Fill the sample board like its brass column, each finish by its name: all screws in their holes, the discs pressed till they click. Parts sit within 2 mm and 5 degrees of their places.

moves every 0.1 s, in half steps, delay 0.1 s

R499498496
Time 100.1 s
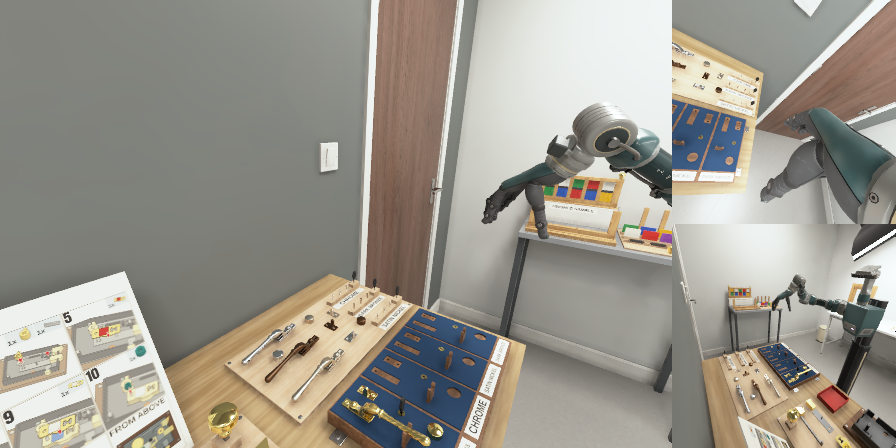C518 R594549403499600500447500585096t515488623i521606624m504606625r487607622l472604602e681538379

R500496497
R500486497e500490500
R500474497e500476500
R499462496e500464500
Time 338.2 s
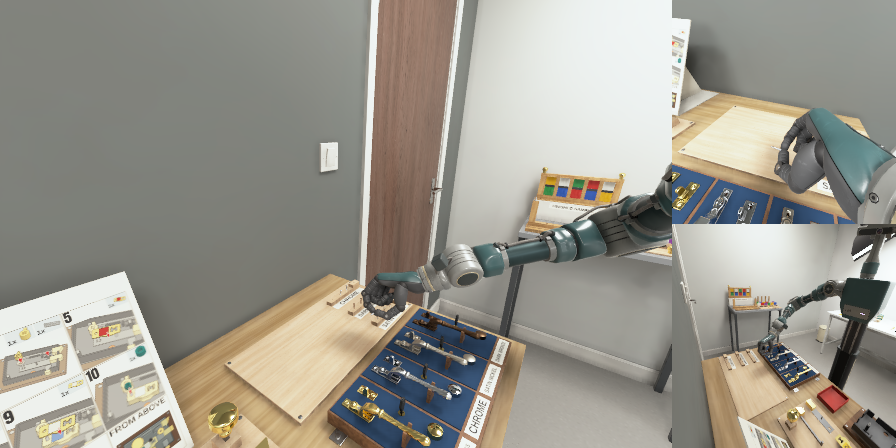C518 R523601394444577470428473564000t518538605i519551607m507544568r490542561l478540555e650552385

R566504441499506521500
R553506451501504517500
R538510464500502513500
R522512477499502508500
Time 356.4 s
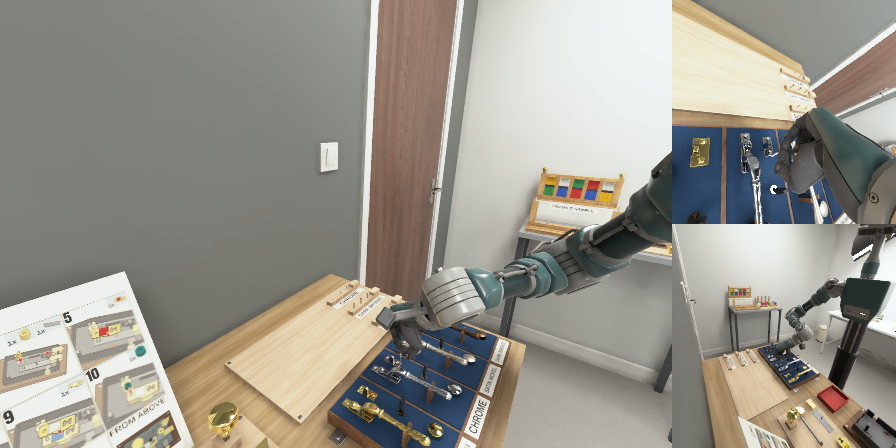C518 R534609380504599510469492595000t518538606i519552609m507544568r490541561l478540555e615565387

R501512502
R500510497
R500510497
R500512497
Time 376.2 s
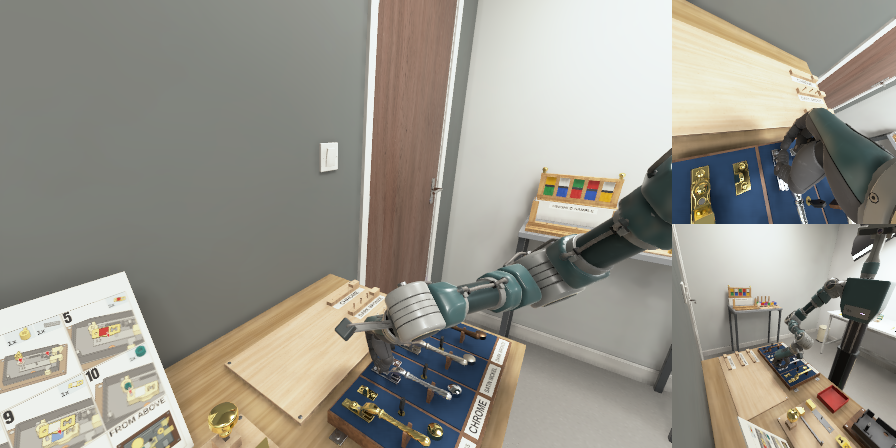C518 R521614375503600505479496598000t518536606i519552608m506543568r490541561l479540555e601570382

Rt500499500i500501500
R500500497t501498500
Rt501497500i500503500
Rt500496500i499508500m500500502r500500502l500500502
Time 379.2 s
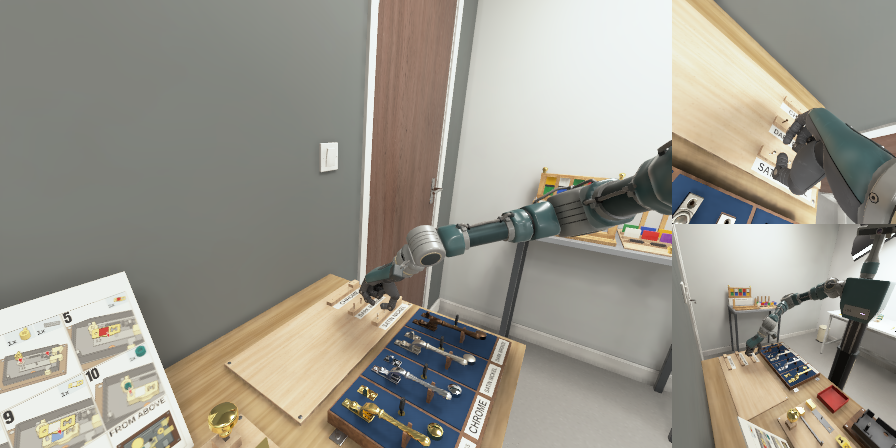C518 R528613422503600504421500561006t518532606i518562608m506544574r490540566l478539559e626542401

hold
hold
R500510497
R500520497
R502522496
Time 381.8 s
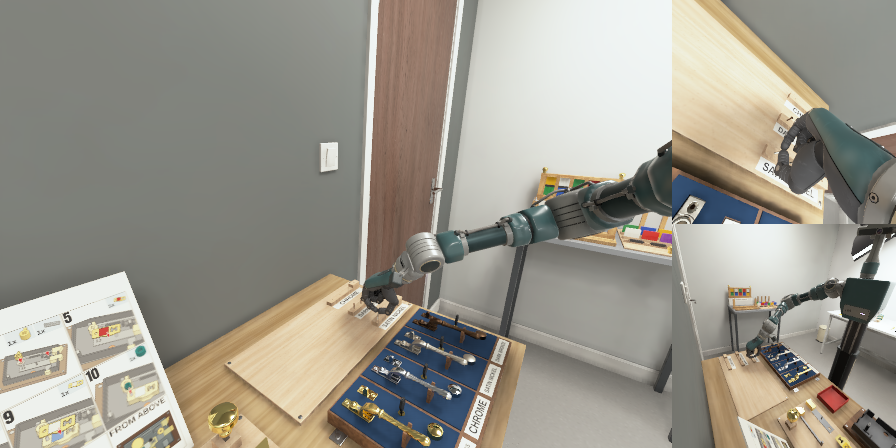C518 R528616422503600505421500561000t517537606i519552608m507544569r490541561l479540555e625542401

R502470496
R507454489500506500500
R516446479500512500500
R531450462500522500500
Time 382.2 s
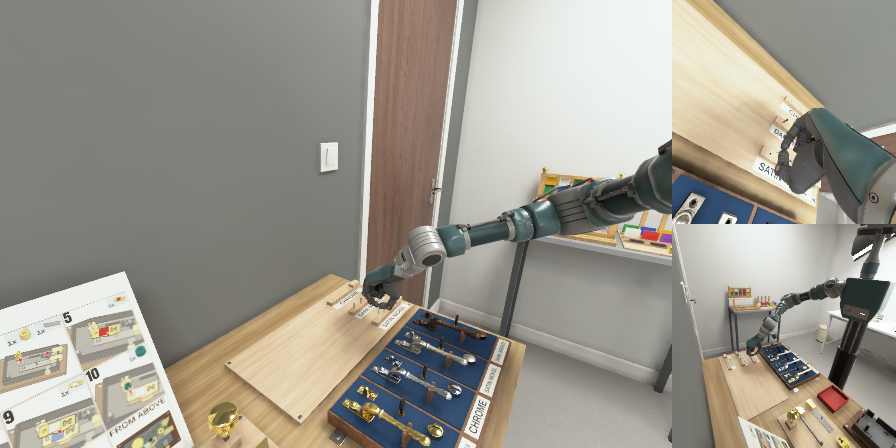C518 R529608421503600504423499563000t517537606i519552608m507544569r490541561l479540555e628538402

R541464446500532500500
R546478439500538500500
R549490439500538500500
R547498441500538500500
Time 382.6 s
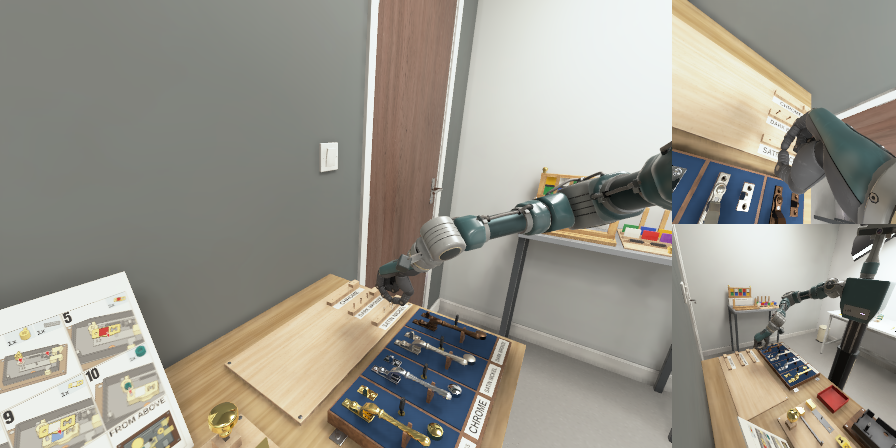C518 R537602410503600504439499579000t517537606i519552608m507544569r490541561l479540555e632537402

R547502441499538498500
R546504439499536498500
R543508445500532497500
R528522462500522497500
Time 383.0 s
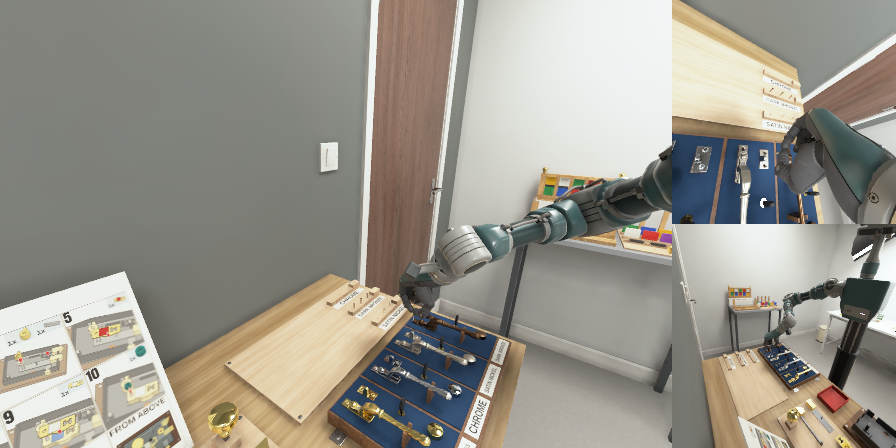C518 R547602398504600502462499593000t517537606i519552608m507544569r490541561l479540555e633542399

R514532479500512500500
R504524492
R502508496
hold
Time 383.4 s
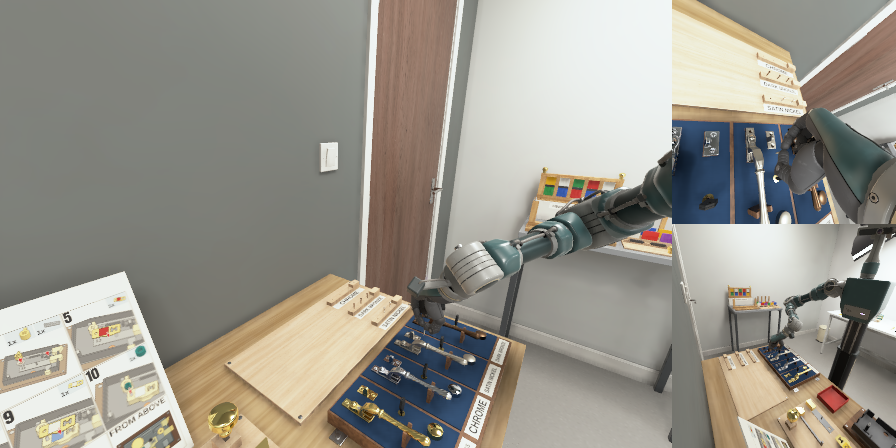C518 R550607394504600502470499595000t517537606i519552608m507544569r490541561l479540555e633546397

hold
R498504510497500503500
R492510522495500507500e508478509
R493514523495500507500
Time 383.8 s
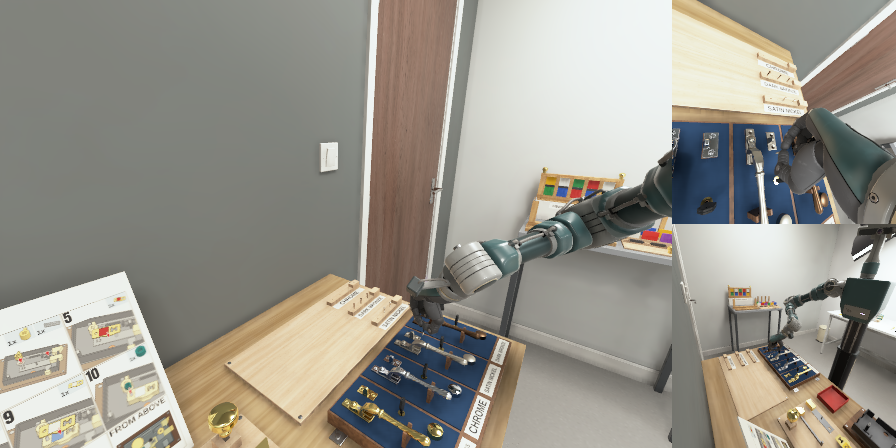C518 R549608397502600500470501595000t517537606i519552608m507544569r490541561l479540555e633544398

R495514519497500505500
R499514508
R500510500
R499510496
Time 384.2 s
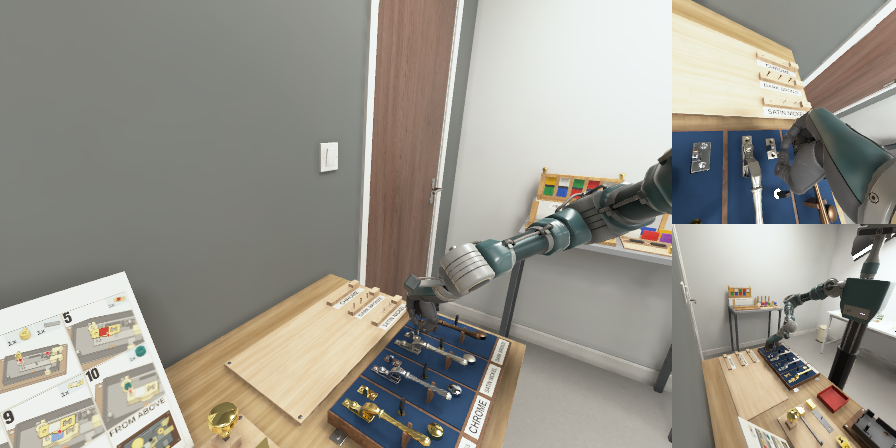C518 R548611400500600498470502595000t517537606i519552608m507544569r490541561l479540555e634543398

R499510496
R500512497
R502512499
R502512499
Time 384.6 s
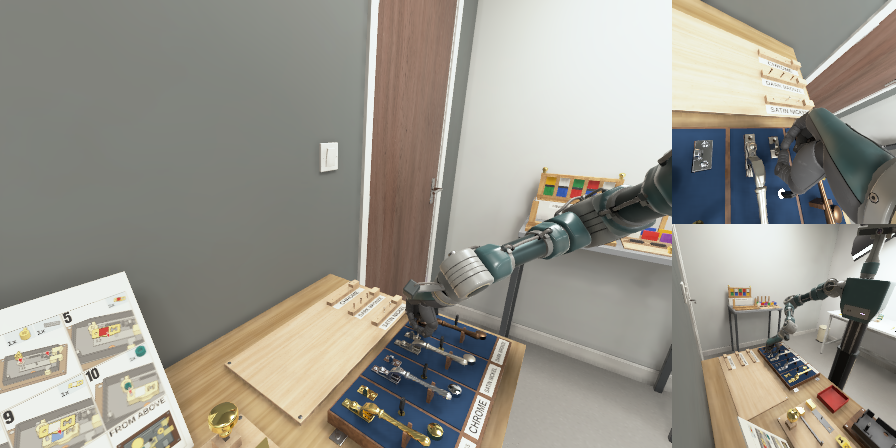C518 R548614400500600498470502595000t517537606i519552608m507544569r490541561l479540555e634545398

R500510497
Rt500501500i500499500
Rt500499500i500501500
Rt500498500i500502500
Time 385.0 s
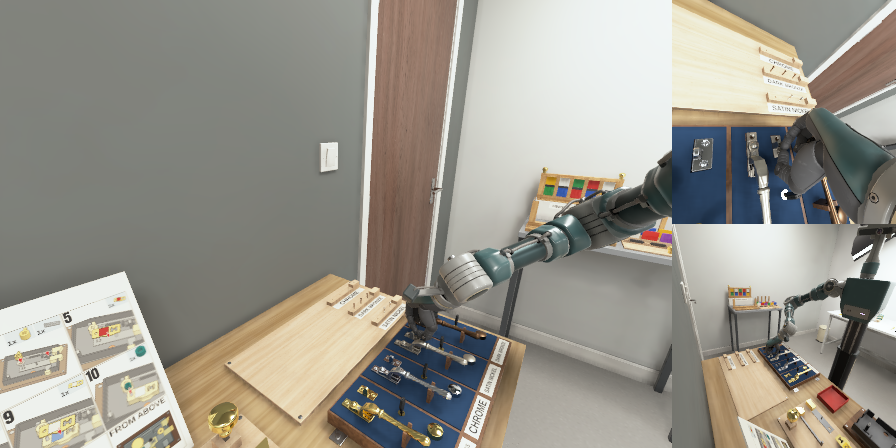C518 R548615400500600498470502595000t517537606i519552608m507544569r490541561l479540555e633545397

Rt500497500i500503500
Rt500496500i499507500m500500502r500500502l500500501
Rt500498500r500499503l500499503
Rt500500501m500500502
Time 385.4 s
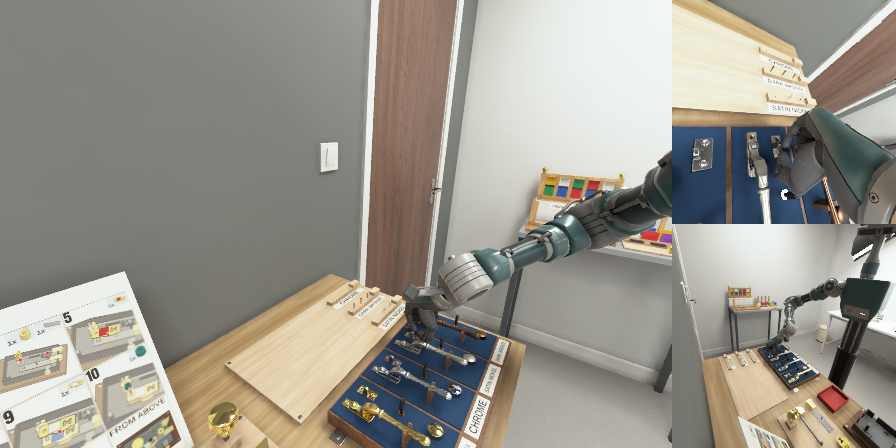C518 R548615400500600498470501595003t517533606i518558608m507544570r490541563l478540557e633545397

Rt500501500m500500502r500499503l500499503
Rm500500502
Rm500500502
Rm500500502
hold
R500496497t501498500i500503500
R500482497
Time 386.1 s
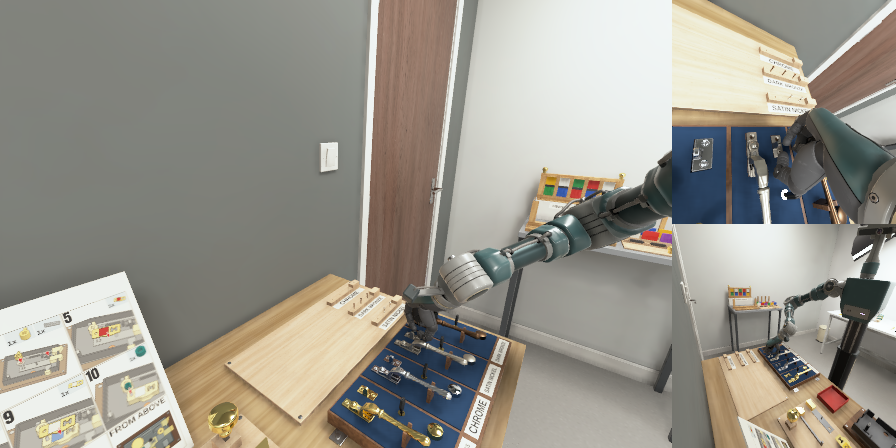C518 R548615400500600498470502595004t517534606i518561608m507544574r490540565l478539559e633545397

R500466500t500498500
R495450509500492500500
R488444523500484500500
R479452541502474499500
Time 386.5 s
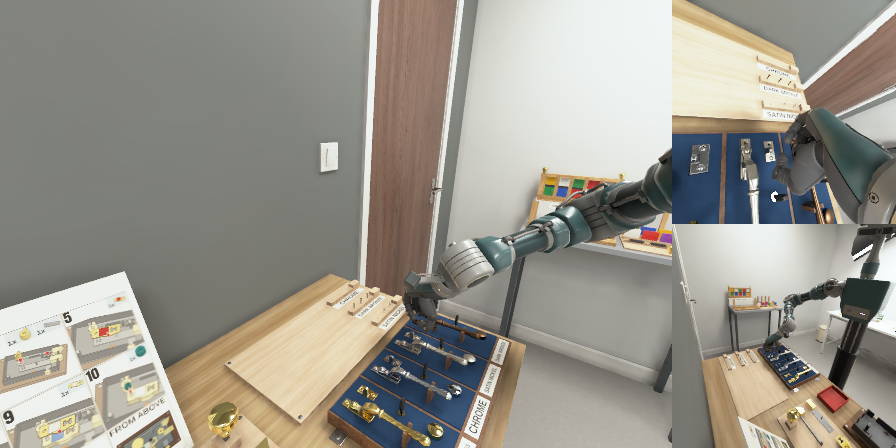C518 R547606402500600499465501593007t517532606i518563608m507544574r490540565l478539559e635540400

R472468554503468497500
R467484561503462497500
R467494561503462497500
R468502559504462499500
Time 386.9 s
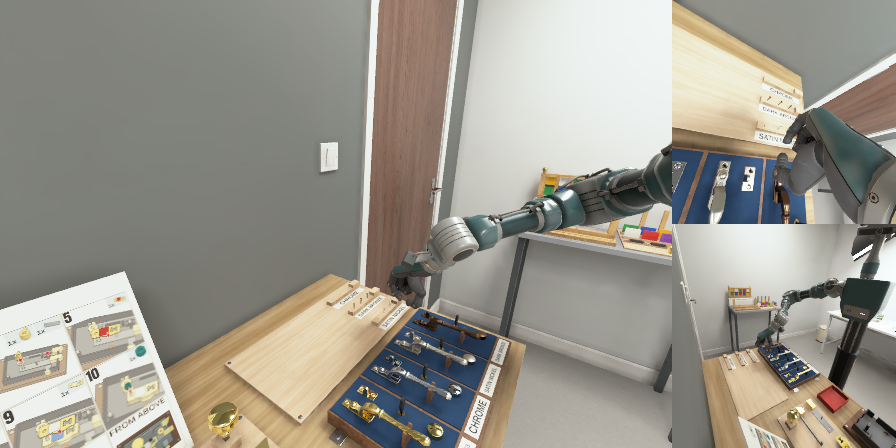C518 R540602415503600501442501581007t517532606i518563608m507544574r490540565l478539559e634534402

R470510558504462499500
R472524554504466499500
R476538546503470500500
R484544528503480500500
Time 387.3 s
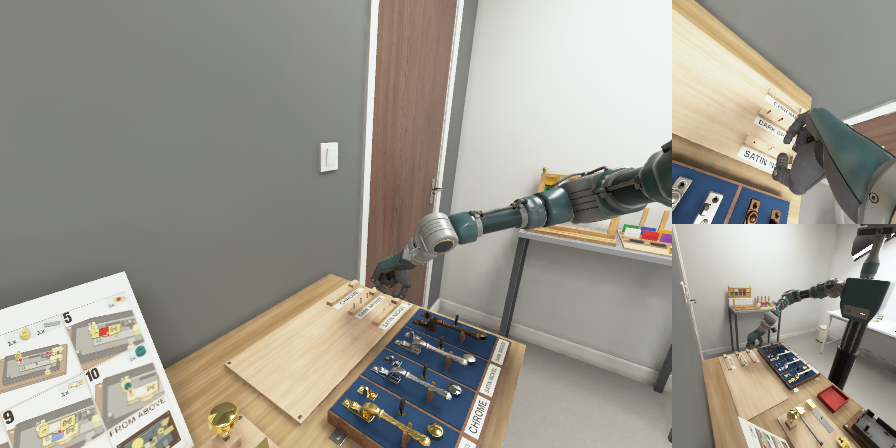C518 R534607427503600504423500564007t517532606i518563608m507544574r490540565l478539559e631535403

R493540514503490500500
R500526500
hold
hold
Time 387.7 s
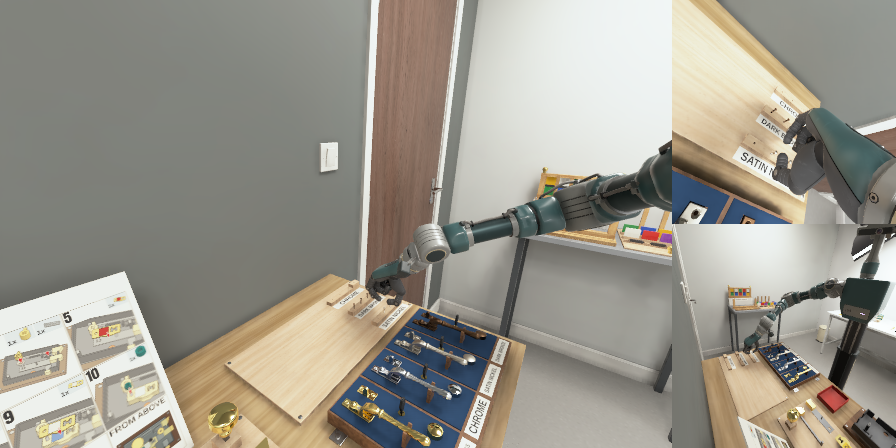C518 R533613429503600505421500561007t517532606i518563608m507544574r490540565l478539559e630538402

hold
R500508497
R500518497
R500522497
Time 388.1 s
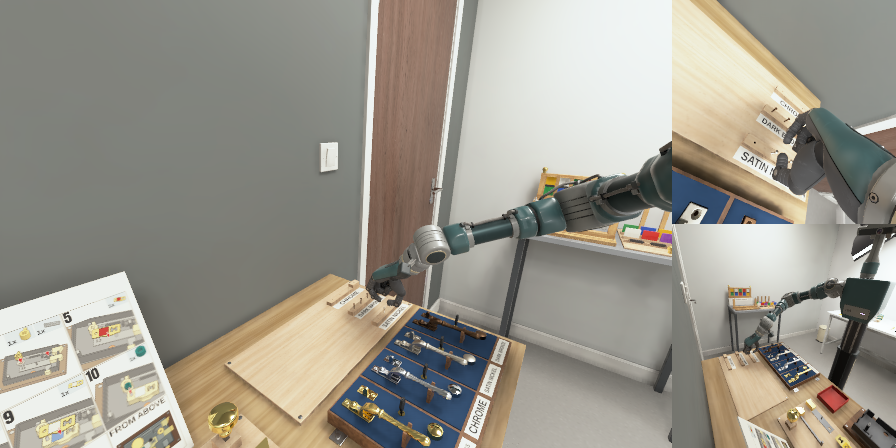C518 R533615429503600505421500561007t517532606i518563608m507544574r490540565l478539559e629539402

R500516497
R500508497
R500502497
hold
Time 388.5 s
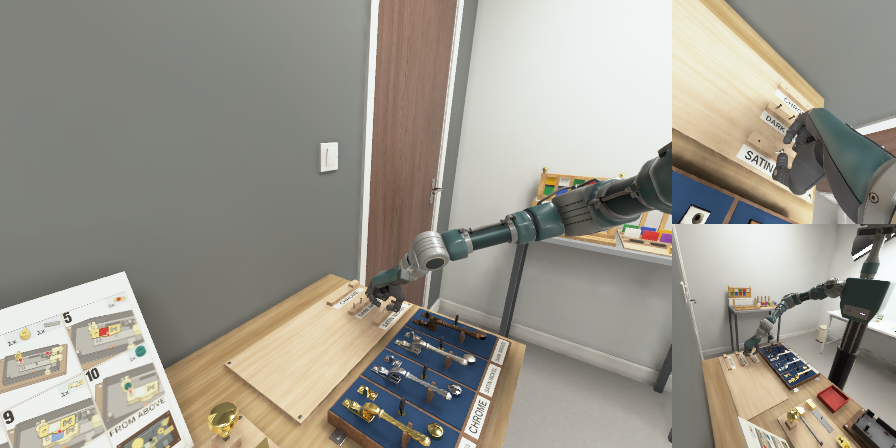C518 R533617429503600505421499561007t517532606i518563608m507544574r490540565l478539559e629541401

Rt500502500i500497500
Rt500505500i500495500
Ri500495500
Ri500495500
Ri501495500
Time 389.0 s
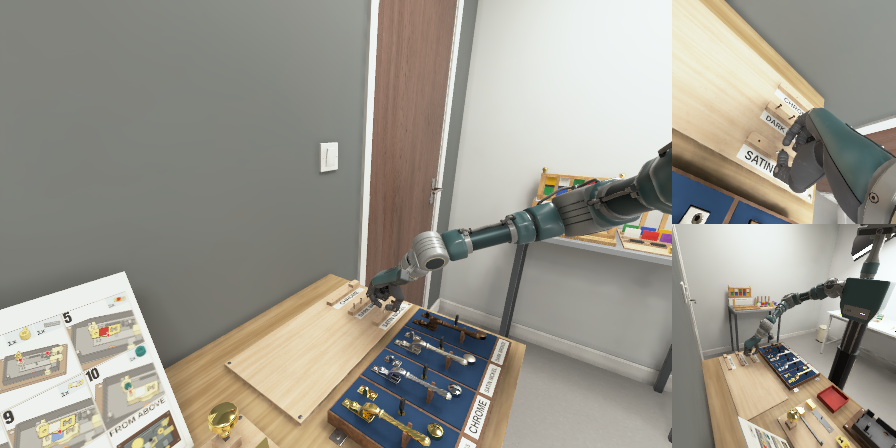C518 R533617429503600505421499561000t517536606i518558608m507544574r490540565l478539559e629541401

Ri501495500
Rt500501500i501495499
Rt500502500
Rt500499500i500499499
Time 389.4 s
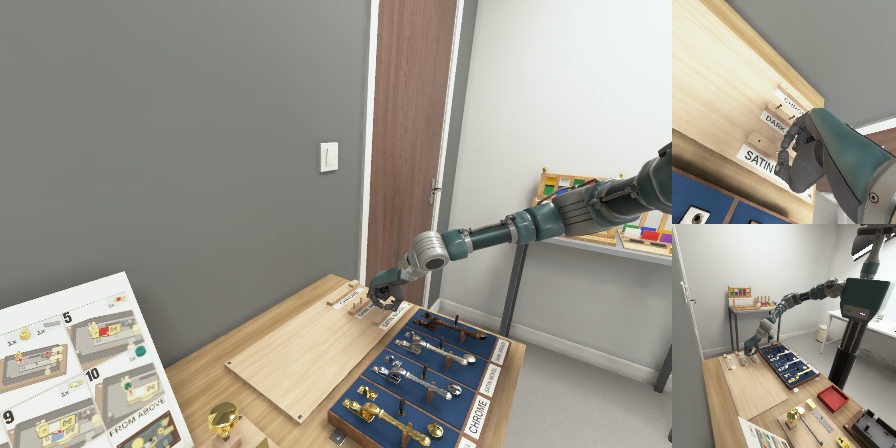C518 R533617429503600505421499561000t517537606i519553608m507544574r490540565l478539559e629541401

Rt500500499i500498499m500500498r500501498l501500498
Rt500502499i500497499m500500497r500500497
R502492496m500500497l501500497
R502486496m500500497r499500497
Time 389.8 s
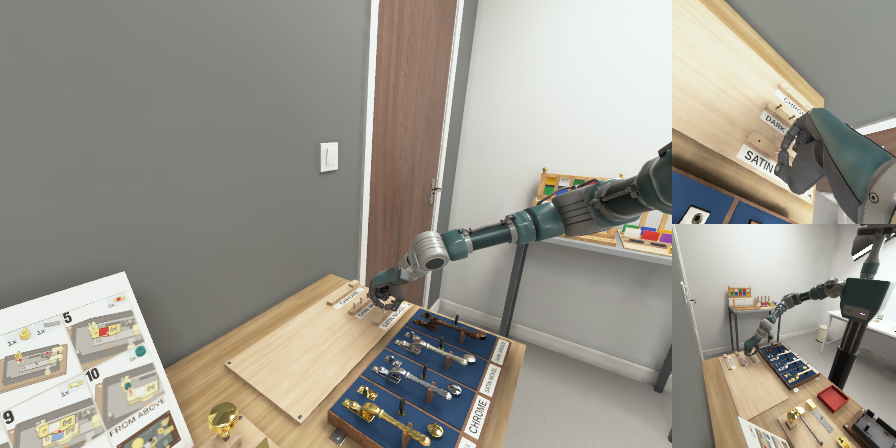C518 R533617429503600505421499561000t517536606i519552608m507544571r491540563l479539558e629540401

Rl500501498
R502494499r500501498
Rm500500499r500501499
hold
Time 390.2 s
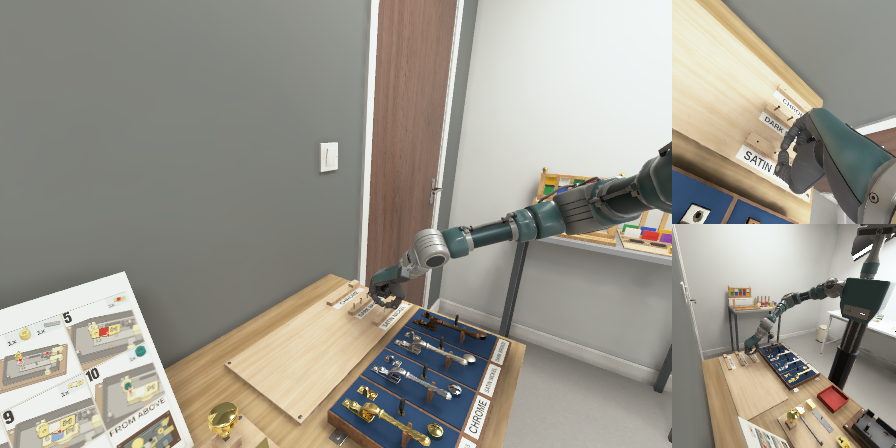C518 R533615429503600505421499561000t517536606i519552608m507544569r490541561l479540555e629540402

R500496497
R500486497
R500472497
R504456492500494500500
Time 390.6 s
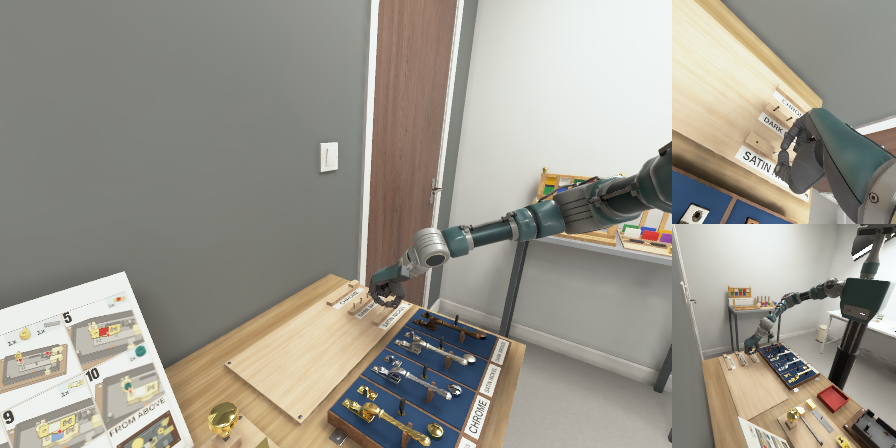C518 R533614429503600505421499561000t517536606i519552608m507544569r490541561l479540555e630538402

R509448482500488500500
R516452472500480500500
R521462459500472500500
R523476455500466500500
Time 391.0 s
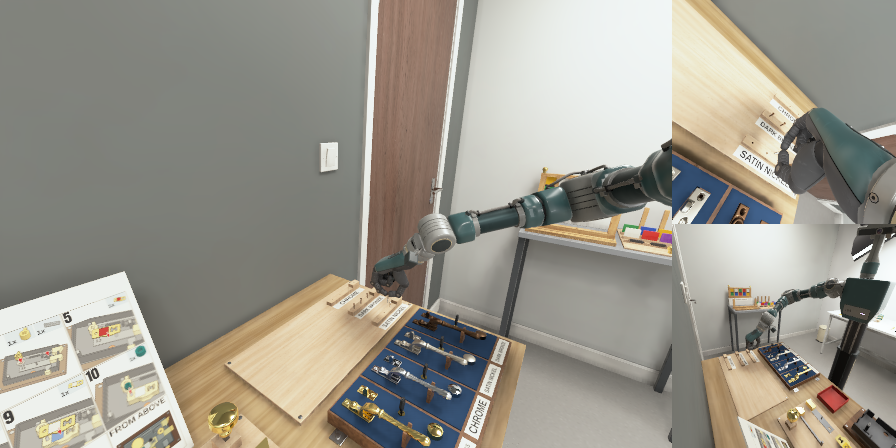C518 R535604425502600505415499552000t517536606i519552608m507544569r490541561l479540555e635530404

R524488454498464501500
R524496454498464501500
R523498455500464500500
R523498455500466500500
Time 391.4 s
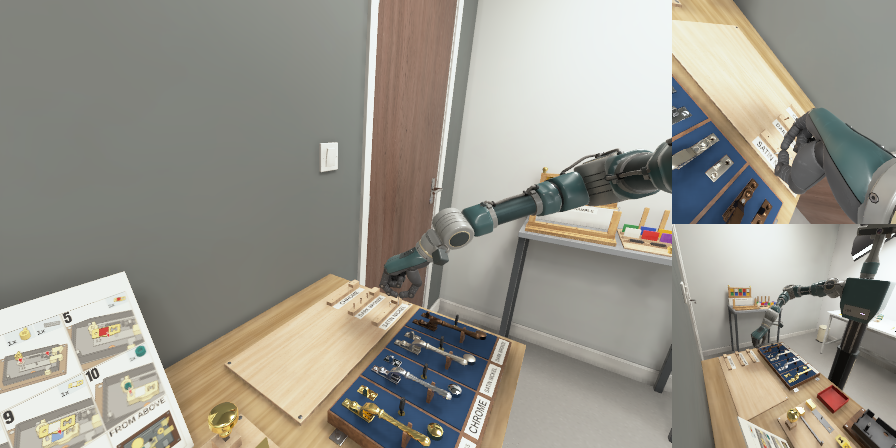C518 R540602416501600506404499528000t517536606i519552608m507544569r490541561l479540555e640522404

R523500453500466500500
R524504454500466500500
R523508458500468500500
R514520470499478498500
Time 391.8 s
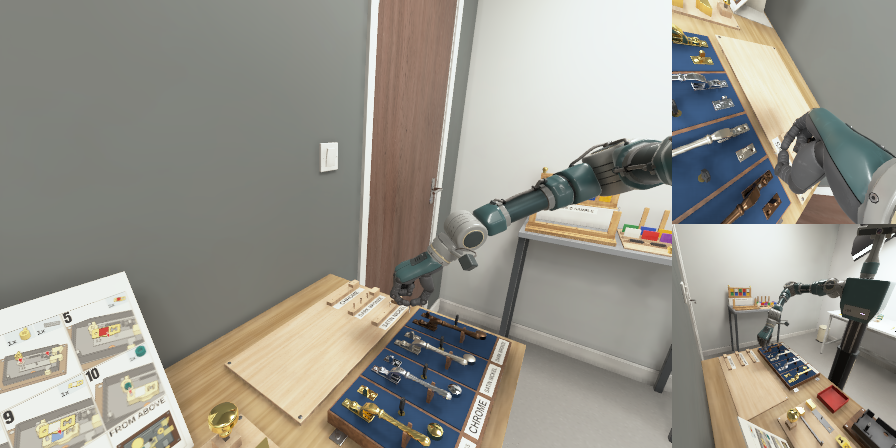C518 R545602407499600506400499504000t517536606i519552608m507544569r490541561l479540555e643517404

R507528484499488498500
R502522493
hold
R502500496
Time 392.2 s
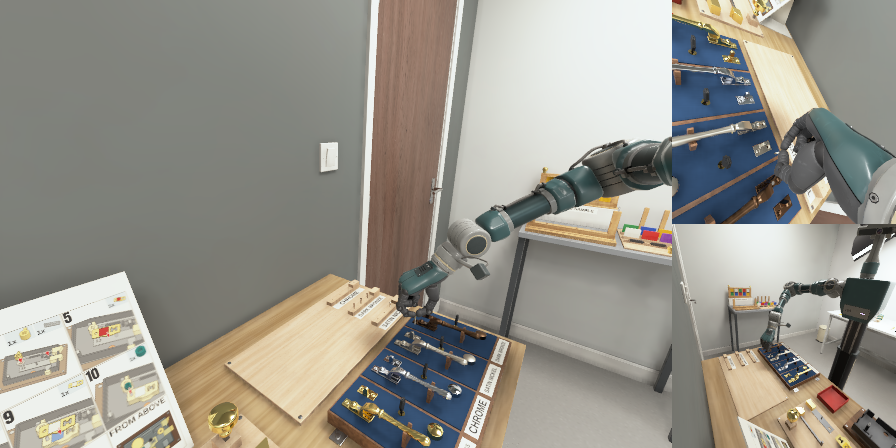C518 R546607405499600505400500495000t517536606i519552608m507544569r490541561l479540555e642519404

hold
R499500496501500502500
R491504492504500505500
R483508488508500506500
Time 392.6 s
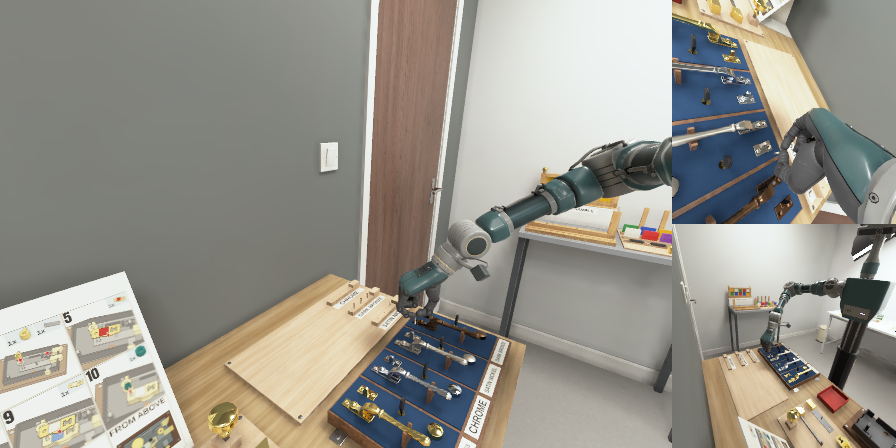C518 R546607405499600506400499495000t517536606i519552608m507544569r490541561l479540555e642520403

R483512488508500506500
R487514490505500506500
R493514495504500505500
R499512496
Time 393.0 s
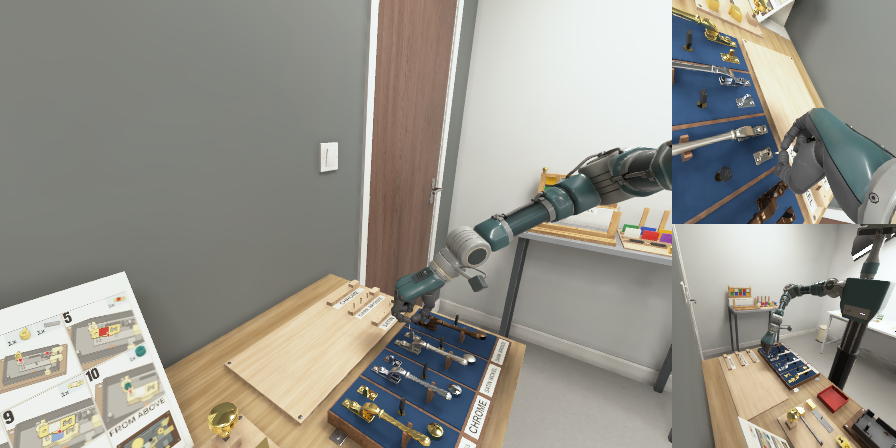C518 R542610403494599510400495495000t517537606i519552608m507544569r490541561l479540555e641524403

R500510497
R500510497
R500510497
R502512496
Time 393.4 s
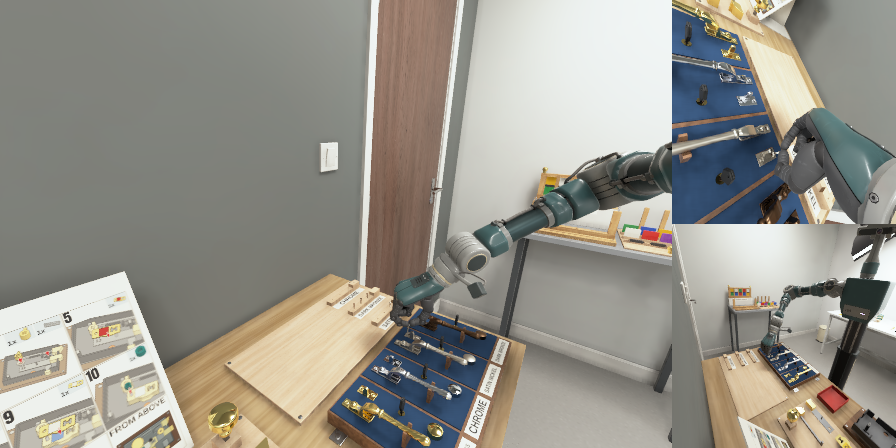C518 R542613403494599511400494495000t517537606i519552608m507544569r490541561l479540555e640526403

R502512496
R500510497i500499499
R500506497t500501500
Rt500499500i500501500
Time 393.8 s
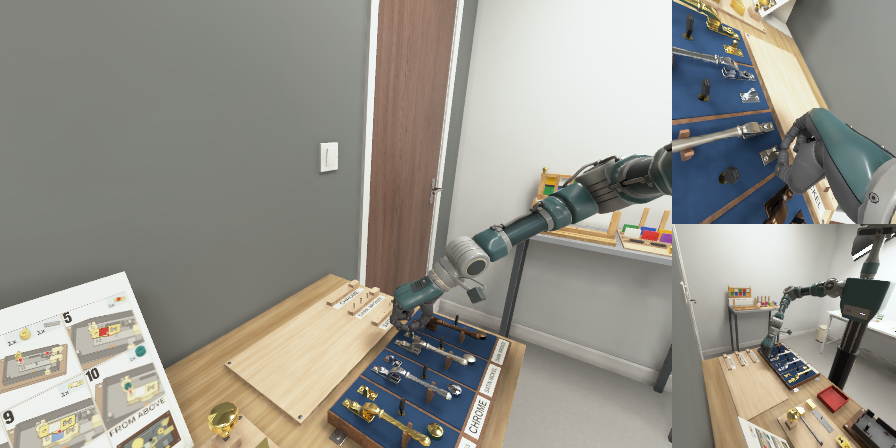C518 R542615403494599511400494495000t517537606i519552608m507544569r490541561l479540555e640527403

Rt500498500i500501500
Rt500497500i500502500
Rt500495500i499508500m500500502r500500502l500500502
Rt500498500i499507500r500499503l500499502
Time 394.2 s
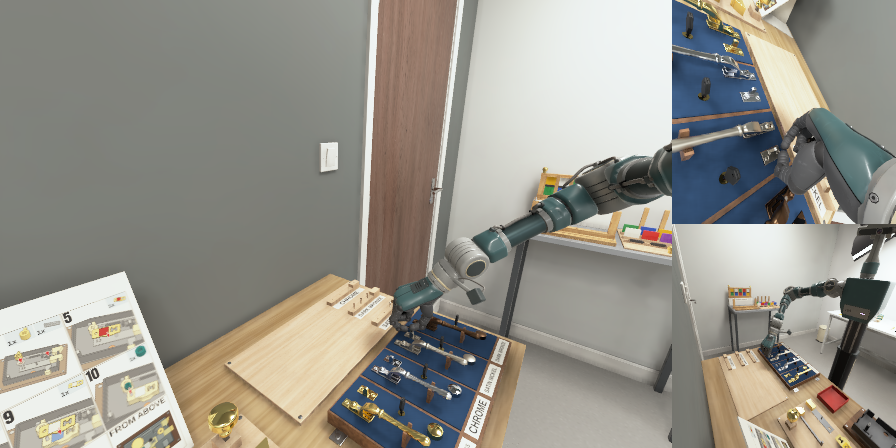C518 R542615403494599511400494495000t517534606i519554608m507544569r490541561l479540555e640527402

Rt501500500l500499503
Rm499500502r500500502
Rt500501500m499500502r500500502
Rm500500502r500500502l501500501
Rm500500502
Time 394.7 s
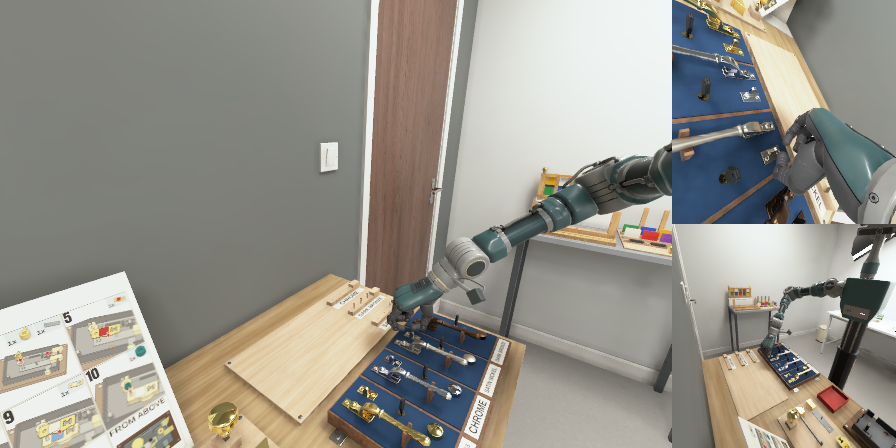C518 R542615403494599511400494495003t517534606i518560608m506544573r490540565l479539559e640527402

Rm500500502r500500501
R502496496t500498500i500502499
R502482496
R500468497500502500500t500498500
R498452507500506500500
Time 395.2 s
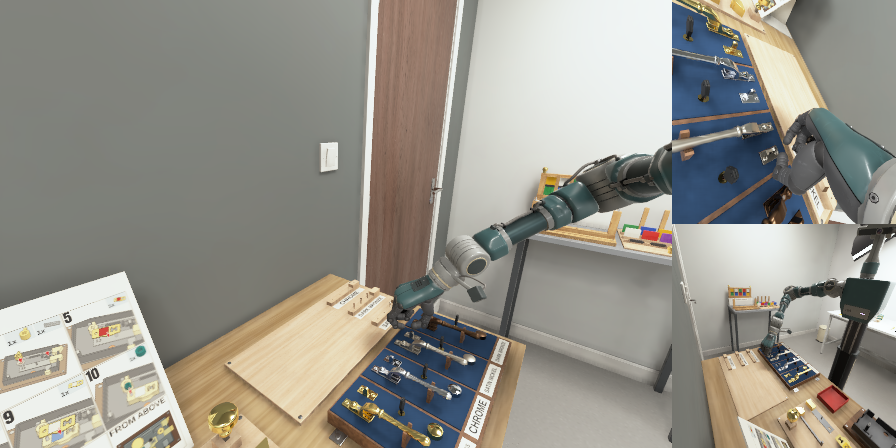C518 R542612403494599511400494496006t517532606i518562607m506544574r490540566l479539559e641525403

R497446518499514498500
R495452535499524498500
R494468546497532497500
R493484552497534497500
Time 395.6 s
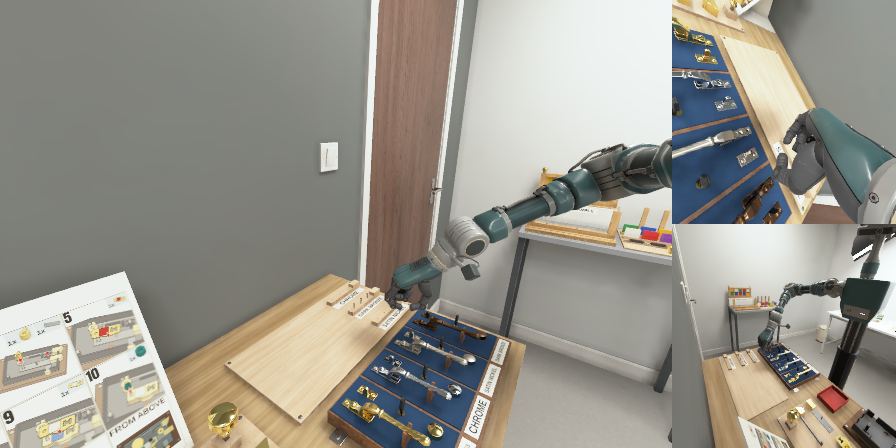C518 R541603411497599510401496512006t517532606i518562607m506544574r490540566l479539559e641521403

R492492556496536498500e490506503
R492496556497536500500
R492498556497536500500
R493506555497536497500
